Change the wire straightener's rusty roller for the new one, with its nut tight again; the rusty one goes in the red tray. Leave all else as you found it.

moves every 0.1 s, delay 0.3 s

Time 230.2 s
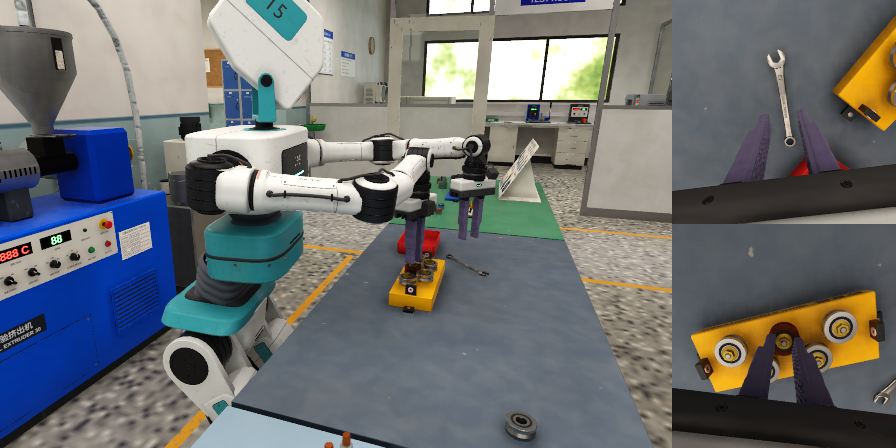C516 R551603526500600500567500574022e517545460 L597598562500600500409500458034e537539606

R499500500500500500478
hold
R500500500
hold
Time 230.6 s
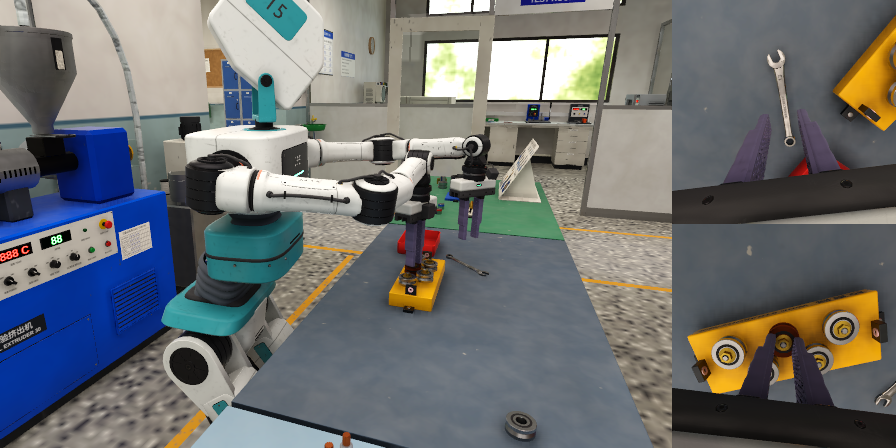C516 R551604526500600500567500574022e517545459 L597598562500600500409500458034e537539606

hold
hold
hold
hold
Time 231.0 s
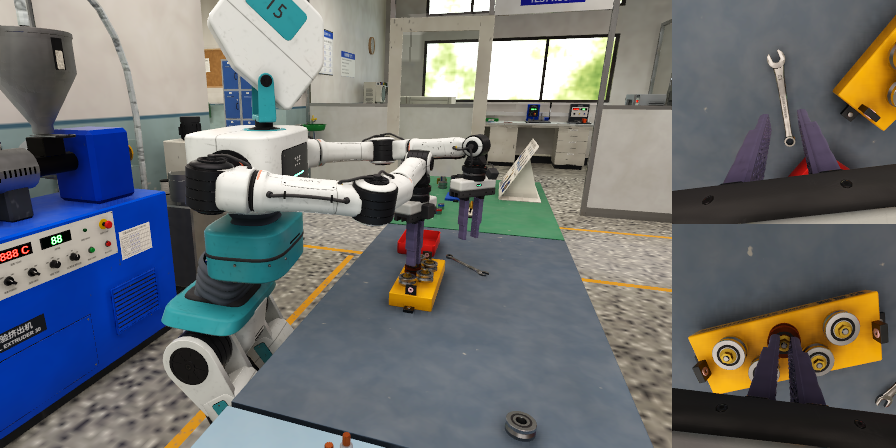C516 R551604526500600500567500574012e517545459 L597598562500600500409500458034e537539606

R500500500500484500500
R500500501500466500500
R500500500500456500500
R500500500500450500500
R500500500500447500500
R500500500500446500500
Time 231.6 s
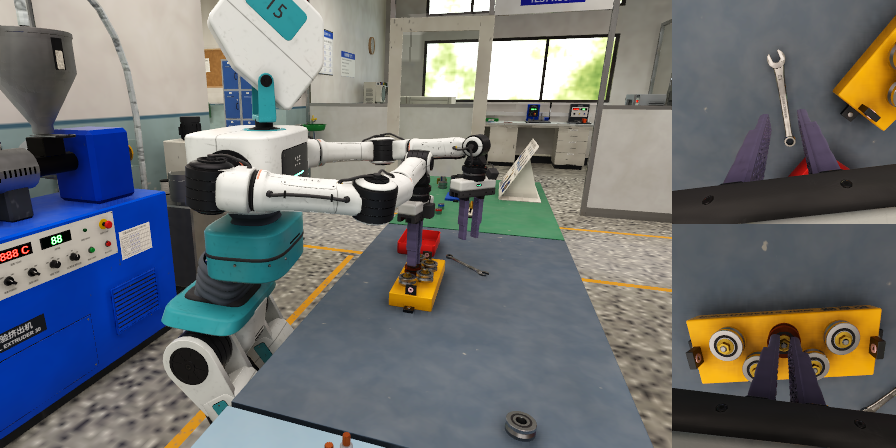C516 R551604526500600500546500589012e517544459 L597598562500600500409500458034e537539606

R500500500500446500500
R500500500500446500500
R500500500500446500500
R500500500500446501500
